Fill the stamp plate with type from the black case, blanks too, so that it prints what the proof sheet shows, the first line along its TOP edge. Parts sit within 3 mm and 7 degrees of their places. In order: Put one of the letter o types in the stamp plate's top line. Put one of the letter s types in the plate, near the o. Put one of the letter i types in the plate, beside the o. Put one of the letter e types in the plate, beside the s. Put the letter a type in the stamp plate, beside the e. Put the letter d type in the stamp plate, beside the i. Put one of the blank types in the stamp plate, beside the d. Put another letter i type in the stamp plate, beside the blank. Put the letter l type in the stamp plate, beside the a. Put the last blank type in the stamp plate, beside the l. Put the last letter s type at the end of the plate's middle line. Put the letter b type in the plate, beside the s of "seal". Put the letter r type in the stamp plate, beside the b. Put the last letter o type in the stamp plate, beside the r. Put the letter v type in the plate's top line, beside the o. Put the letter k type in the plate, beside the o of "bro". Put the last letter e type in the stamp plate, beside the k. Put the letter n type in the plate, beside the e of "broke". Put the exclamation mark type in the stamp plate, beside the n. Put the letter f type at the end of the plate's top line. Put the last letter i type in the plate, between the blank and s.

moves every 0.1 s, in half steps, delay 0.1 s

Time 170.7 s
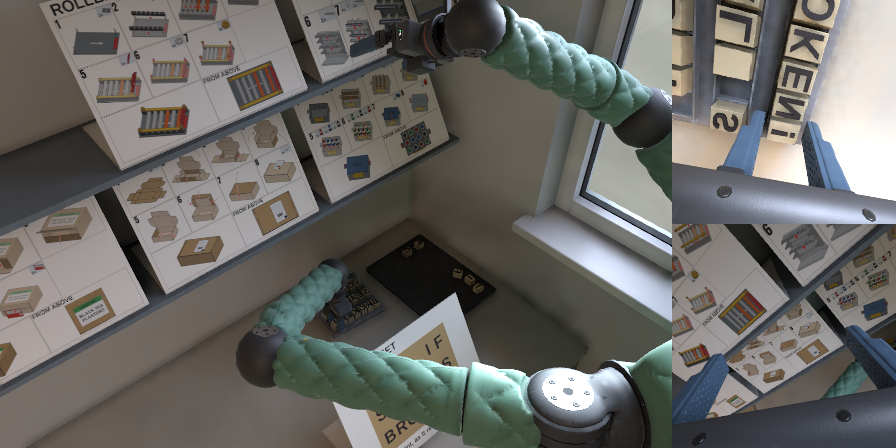C543 R513627495438551560578546542110e646668500 L482856529500600500555500417036e457741419

hold
L501496498
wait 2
L502486497
L504476498
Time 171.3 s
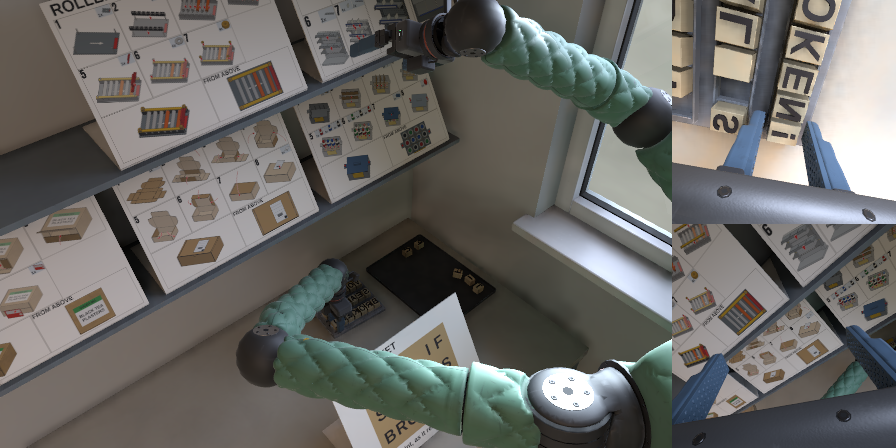C543 R513627496438551560578546542110e646668500 L482857529500600500555500417036e457741419

L507464500500504500500
L515454506500510500497
L535450517500524500500e509490528
L561452528500542500500e515490542
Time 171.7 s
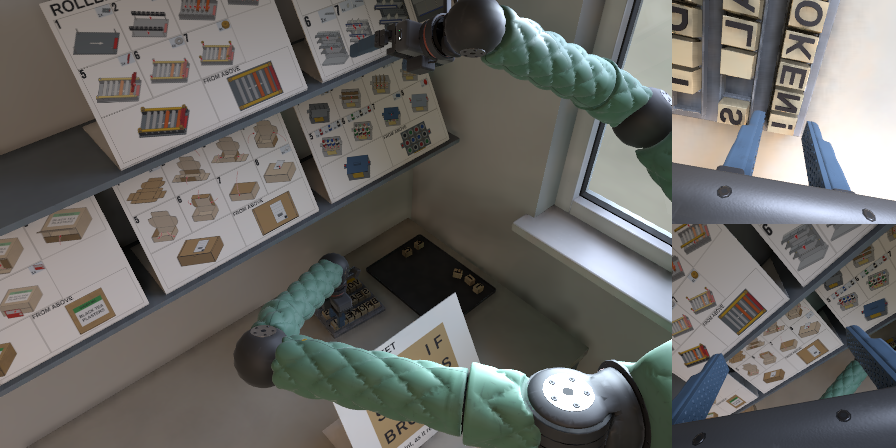C543 R513627496438551560578546542110e646668500 L483850529500600500552500415036e456739418

L590460543500564500500e527496570
L607474553499580502500e537506584
L625482562500592500500e546506598
L630494561500596500500e555512604
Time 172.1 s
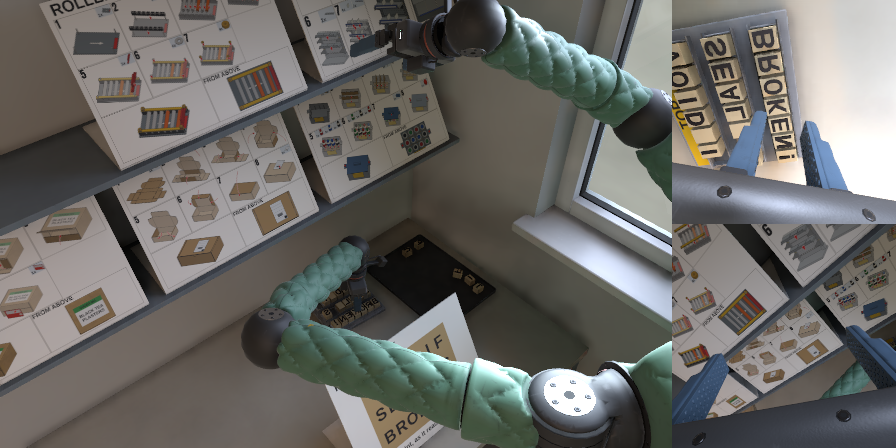C543 R513627496438551560578546542110e646668500 L497843537500600500519500402033e461737429

L627496562500596500500e560512603
L629496563500596500500e569516607
L627496562502594501500e573514602
L634496564502598501500e582518603
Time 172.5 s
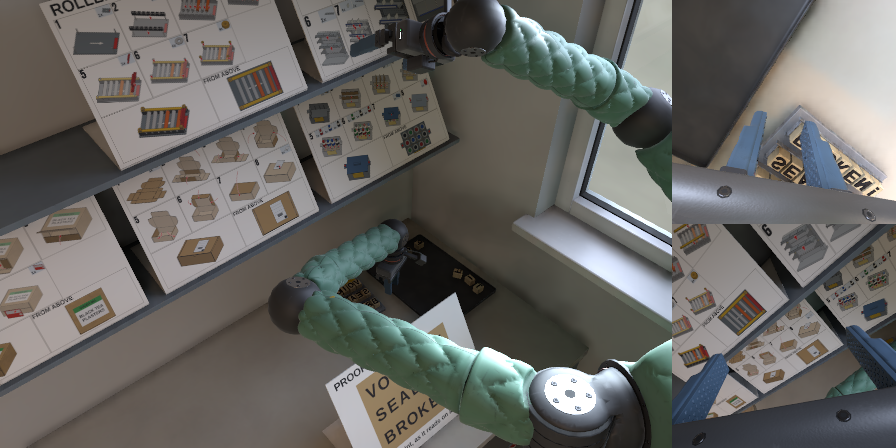C543 R513627496438551560578546542110e646668499 L527842552500600499443500418033e472738449

L627500562500596500500e588522601
L629506563501596498500e595526598
L627514562501594498500e598528590
L618520558500588500500e601534583
